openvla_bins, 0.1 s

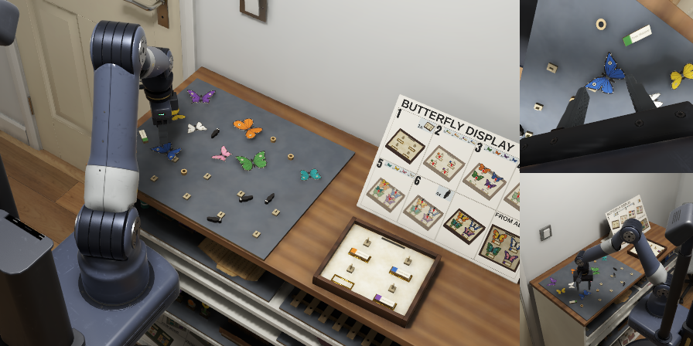R -252 -108 1976, -3 69 72, -21 -71 67, 55. Base. Camera 1443, 3 -69 -72

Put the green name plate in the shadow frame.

116 123 138 128 123 122 128 128 128 128
